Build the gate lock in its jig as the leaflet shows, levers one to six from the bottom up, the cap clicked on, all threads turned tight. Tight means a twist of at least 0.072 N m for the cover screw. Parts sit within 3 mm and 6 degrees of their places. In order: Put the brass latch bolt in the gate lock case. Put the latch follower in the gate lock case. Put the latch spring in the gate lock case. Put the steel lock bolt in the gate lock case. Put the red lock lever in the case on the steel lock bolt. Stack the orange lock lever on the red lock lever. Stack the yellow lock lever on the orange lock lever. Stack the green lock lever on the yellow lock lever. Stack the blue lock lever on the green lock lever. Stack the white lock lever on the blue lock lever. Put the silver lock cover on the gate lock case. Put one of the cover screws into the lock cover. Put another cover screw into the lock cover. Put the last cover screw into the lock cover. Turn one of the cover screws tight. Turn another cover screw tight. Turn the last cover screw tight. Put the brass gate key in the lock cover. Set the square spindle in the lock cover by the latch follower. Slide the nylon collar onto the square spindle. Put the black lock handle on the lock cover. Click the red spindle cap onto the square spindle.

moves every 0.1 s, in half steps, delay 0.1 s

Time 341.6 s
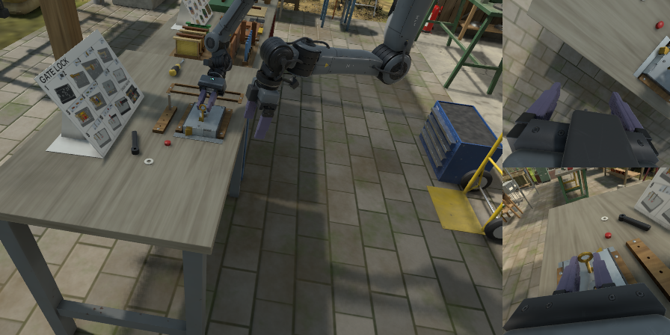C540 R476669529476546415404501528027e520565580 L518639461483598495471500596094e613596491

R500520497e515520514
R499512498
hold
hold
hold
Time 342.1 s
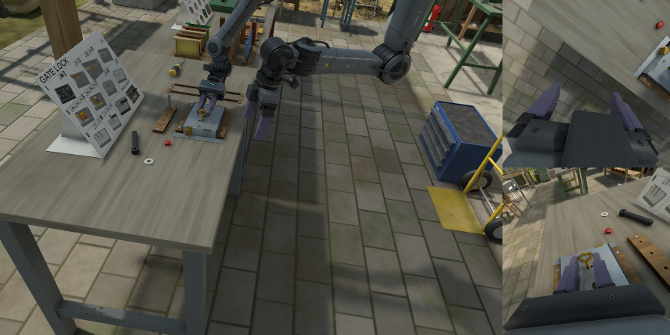C540 R476674529476546415404501528027e524570583 L518639461483598495471500596094e613595491

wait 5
R499500498500500500510
R500500500500500500509
hold
hold
hold
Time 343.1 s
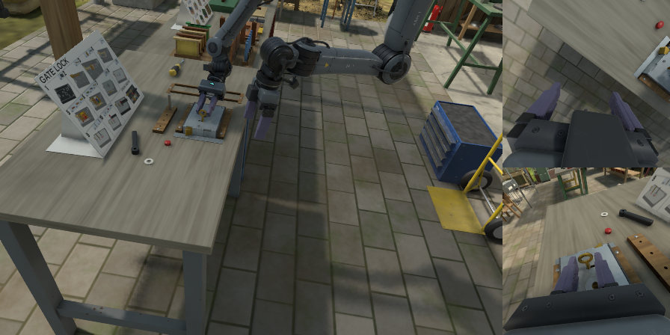C540 R476673529476546415404501528037e524569582 L518639461483598495471500596094e613595491

hold
hold
hold
R500482500
R500464500
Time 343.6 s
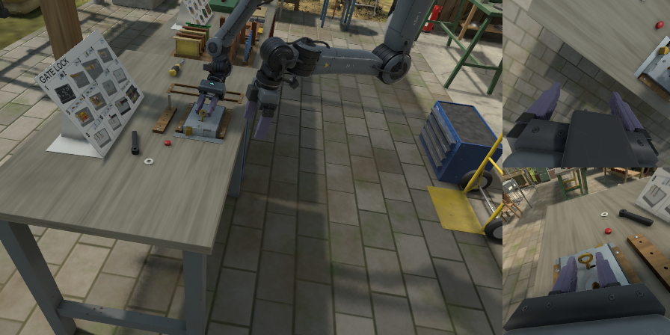C540 R476673529476546415404502528036e524569582 L518639461483598495471500596094e613595491

R497446497
R500440500
R500446500
R502460499
R500480500
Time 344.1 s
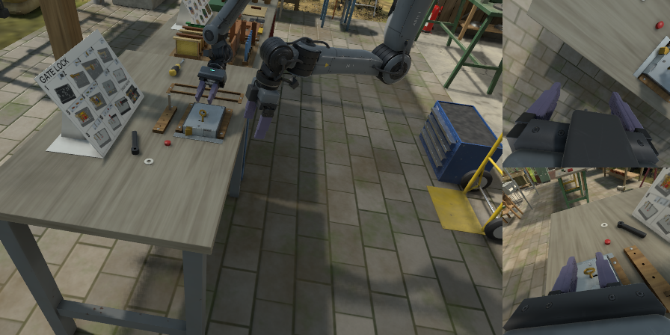C540 R476659529475547415404501529036e519557570 L518639461483598495471500596094e613595491

R499494498
R500500500
hold
hold
hold
